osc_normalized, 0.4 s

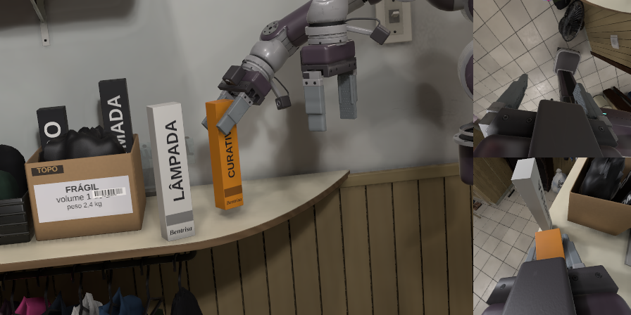R 589 227 187, 24 73 -64, 95 -31 0, 40. L 295 292 221, 0 0 -100, 0 -100 0, 94. Camera -343 1411 449, 59 -78 -21, -81 -58 -9

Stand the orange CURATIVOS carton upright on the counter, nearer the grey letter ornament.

[0.307, -0.356, -0.033, 0.002, -0.006, -0.258, 0.19, 0.001, -0.002, 0.000, 0.000, 0.000, 0.000, -1.00]
